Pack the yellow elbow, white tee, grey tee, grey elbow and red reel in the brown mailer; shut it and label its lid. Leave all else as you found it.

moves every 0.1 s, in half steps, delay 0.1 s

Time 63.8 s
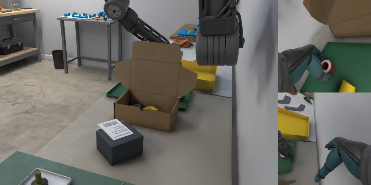C524 R586556493489599494578513561096t515488623i521606624m504606625r487607622e549534398 L555627531500600500448500585033t515486624i515420626m507457574r490460566e477524537

Lt501488499i501511499m500500497r500500497
Lt501484498i501516498
Lm500500497r500500497
Lt501483497i501517497m500500497r500500497
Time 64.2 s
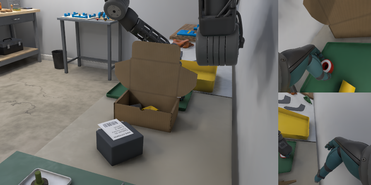C524 R586556493489599494578513561096t515488623i521606624m504606625r487607622e549534398 L555627531500600500448500585031t515485624i515421625m507457571r490460563e477524537

Lm500500497r500500497
L500496500m500500497r500500497
L500476500m500500497r500499497
L496454500
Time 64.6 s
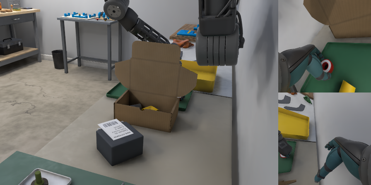C524 R586556493489599494578513561096t515488623i521606624m504606625r487607622e549534398 L555625531500600500448500585031t515485624i514421625m507456567r490460559e475524538

L475444503500492500500m500500497r500499498
L451448504500484500500
L419464505498476499500
L397480505498468499500m500499498r500499499
